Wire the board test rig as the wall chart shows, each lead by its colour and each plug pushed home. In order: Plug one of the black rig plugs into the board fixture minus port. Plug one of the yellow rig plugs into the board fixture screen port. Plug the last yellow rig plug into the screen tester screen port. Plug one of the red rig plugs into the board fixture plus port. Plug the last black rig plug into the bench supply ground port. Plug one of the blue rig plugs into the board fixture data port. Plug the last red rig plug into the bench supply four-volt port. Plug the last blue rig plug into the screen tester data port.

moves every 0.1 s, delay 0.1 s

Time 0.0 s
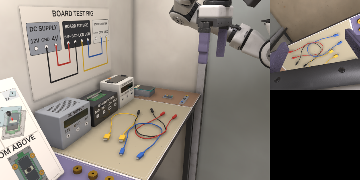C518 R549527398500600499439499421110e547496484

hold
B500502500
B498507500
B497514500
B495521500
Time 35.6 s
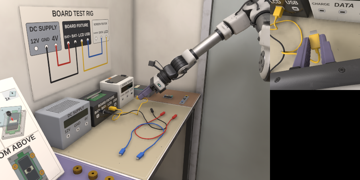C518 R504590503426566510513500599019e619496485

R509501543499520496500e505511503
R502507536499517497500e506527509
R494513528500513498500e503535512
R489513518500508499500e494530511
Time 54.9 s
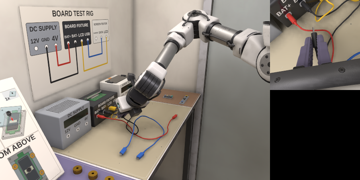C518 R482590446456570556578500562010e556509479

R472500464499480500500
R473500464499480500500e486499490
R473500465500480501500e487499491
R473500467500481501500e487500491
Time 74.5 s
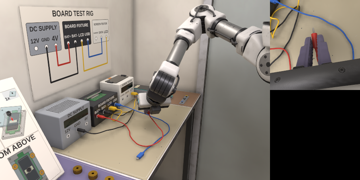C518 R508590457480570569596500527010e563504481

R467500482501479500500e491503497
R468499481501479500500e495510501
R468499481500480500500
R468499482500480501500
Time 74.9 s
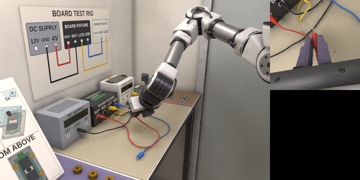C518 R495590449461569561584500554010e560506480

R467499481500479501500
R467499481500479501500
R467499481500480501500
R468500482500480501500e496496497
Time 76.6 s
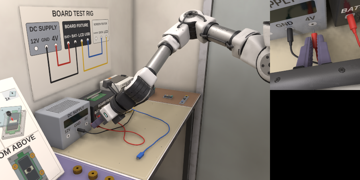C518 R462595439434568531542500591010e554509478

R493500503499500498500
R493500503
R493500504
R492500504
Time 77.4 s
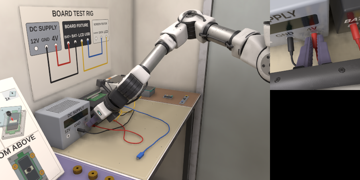C518 R457595441436571530542500591010e552508476

hold
hold
R496500502
R500500501500500502515
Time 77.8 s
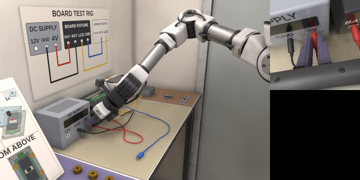C518 R457595441436571530542500591010e552508476

R501500500
hold
hold
hold
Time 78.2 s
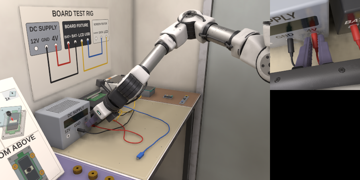C518 R457595441435570529542501591025e553509477

hold
R501498499
R506490497500499500500
R513481493500498500522
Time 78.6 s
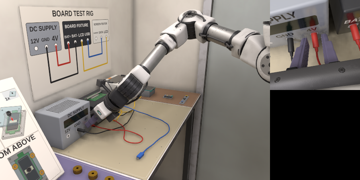C518 R458593441435570529542501591025e554508477

R519483489500492500500e520489508
R521490485500486500500e526499514
R521497485500482500500e528503515
R520499485500481500500e529505515
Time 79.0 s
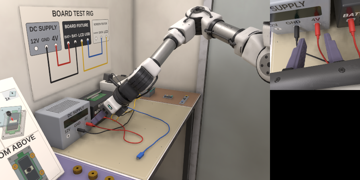C518 R466588435431570518526501597047e563506482

R520501485500481500500e528509514
R520501485500481500500e527506512
R519501485500481500500e526504510
R519501485500480500500e526504509
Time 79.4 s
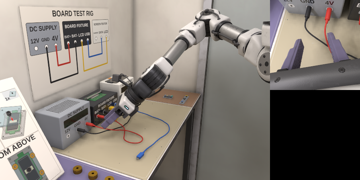C518 R474588429428570499499500600047e574508487

R520500485500481500500e525505508
R520500486500481500500e523500506
R520500485500481499500e517491501
R520500486500481499500e513484498
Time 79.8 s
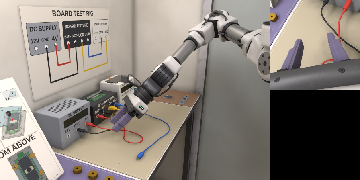C518 R482588423431570480471499596047e583508489

R520500485500481500500e509481496
R520501486500481500500e505477494
R520502486500481500500e499472489
R519503486500481500500e491464484
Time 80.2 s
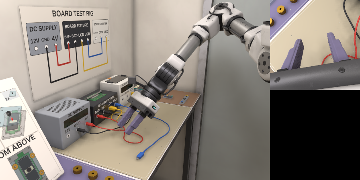C518 R491589417439570463447499585047e586499487

R519504486500481500500
R518503487500482500500
R516504488499484500500e484475482
R515505490500486499500e492492493
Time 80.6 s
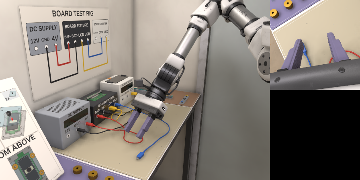C518 R498590412450570448427498569047e579485478

R515506491500488499500
R514505492500488499500
R513505491500488500500
R509504494501491500500
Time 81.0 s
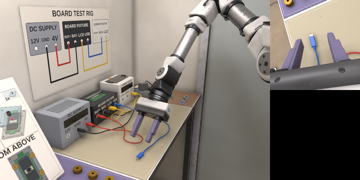C518 R504593408460570441416499555047e577484477

hold
hold
R497508497500500500480
R495516494
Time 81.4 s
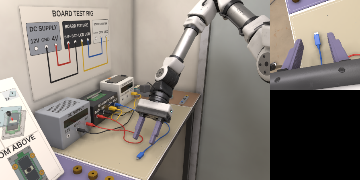C518 R504594407462570440414499552047e575485477

R495520493
R496518495500501500500
R498516497
R499513498
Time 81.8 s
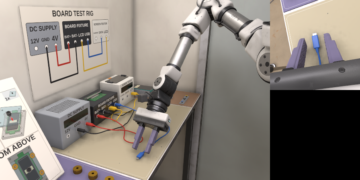C518 R503602405462570440415499553027e571493480

R500508499e495505500
Re496500498
R500501500500500500473
hold
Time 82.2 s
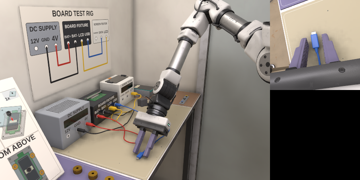C518 R503603404462570440415499552014e569494480

hold
hold
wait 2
R500490504500501500500
R500479511500504500500
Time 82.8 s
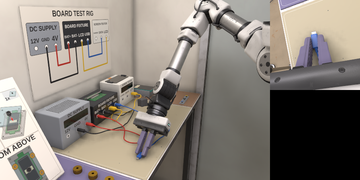C518 R503602405462570440415499553012e570493480

R500472524500510500500
R500474537500515500500
R500481545500518500500e545489505
R499488548499519500500
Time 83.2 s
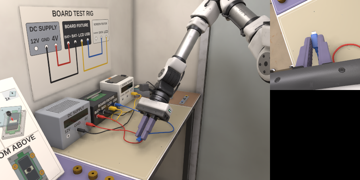C518 R503592419451571448426499568012e584484479

R499494548499519501500
R500498548500519501500
R500500549500519500500
R500500549500519500500
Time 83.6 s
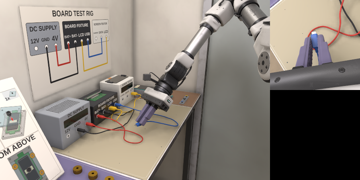C518 R503590439439570463447499585012e599485481

R500500549500519500500
R500500549500519500500
R500499549500519500500
R500499549500519500500e524514504
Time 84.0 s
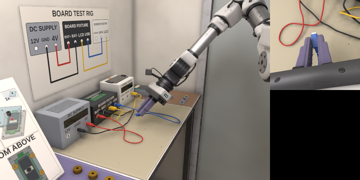C518 R502590459431570480472500596012e608488482

R501499549500519500500e526519506
R501500549500519500500
R501500549501519501500
R500500549500519501500
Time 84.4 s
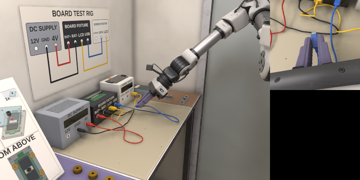C518 R503590479428569499499500600012e618496485

R501499549500520500500
R500499549500519500500
R500500549500519500500
R499502547500518500500
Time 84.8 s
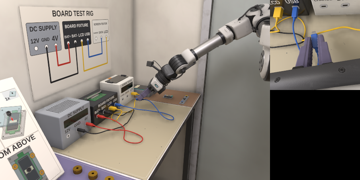C518 R503590500430569519526501596012e623506487

R494508537501515500500e495524507
R488513526501511500500
R486511515
R487506508500502500500
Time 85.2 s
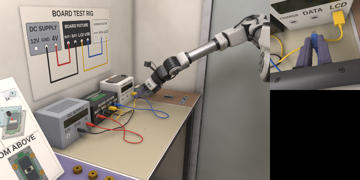C518 R499594512435569530542500591012e619514490

R489502505
R489500504
hold
R498500501
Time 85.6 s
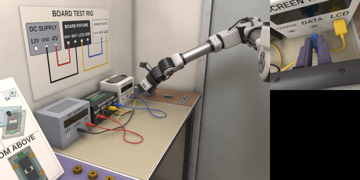C518 R495594514435570530542500591012e615515491

hold
hold
R498500503500501500500
R496500505500501499500
R494500505
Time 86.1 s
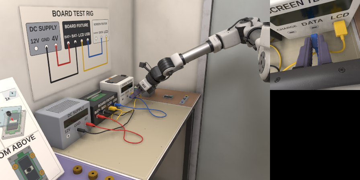C518 R495594515435570531543500590012e614515491

R493500504
R493500504
R491500505e489496501
R489500506500501500500e488496501
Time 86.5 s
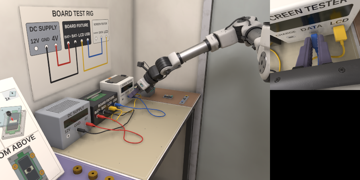C518 R493594516436571530543500590012e611513491

R488500507e490503502
Re494506502
hold
hold
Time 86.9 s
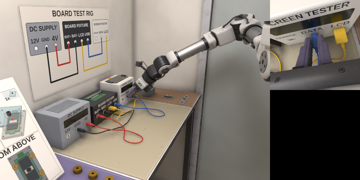C518 R492594516437572530543501590012e610512491

hold
R495500503
R499500501501500502514
R500500501
hold
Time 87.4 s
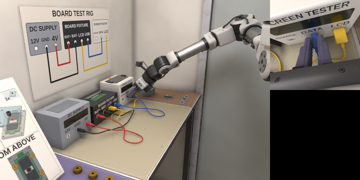C518 R492594516437571530543500590012e611513491

hold
R500501500
hold
R502498499
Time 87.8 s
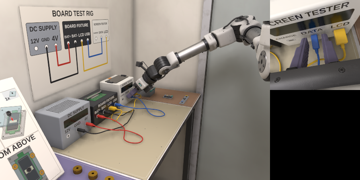C518 R492594516436571530543500590026e611514491

R507489497
R513479494500500500524e513479493
R521468490e522471489
R527462486e534476486
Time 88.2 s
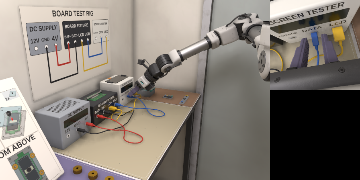C518 R496589515436570530543500590026e617507489

R531460484e542487485
R531462484e543496485
R525467487e536499487
R519476490e526503490
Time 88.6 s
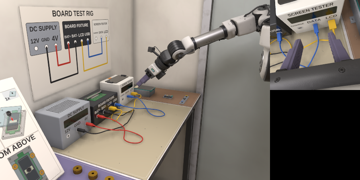C518 R508572509436570531543500590050e633503483

R510487495e515503494
Re505502498
hold
hold
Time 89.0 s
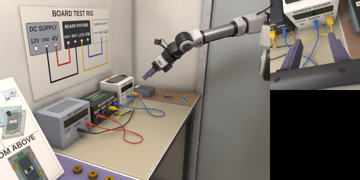C518 R512567507436570531543500590050e637504481

hold
hold
hold
hold
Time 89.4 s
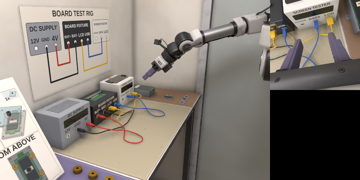C518 R512567507436571530543500590050e637504482

hold
hold
hold
hold
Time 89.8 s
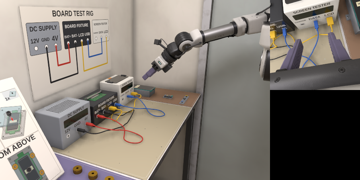C518 R512567507436570530543500590050e637504482

done
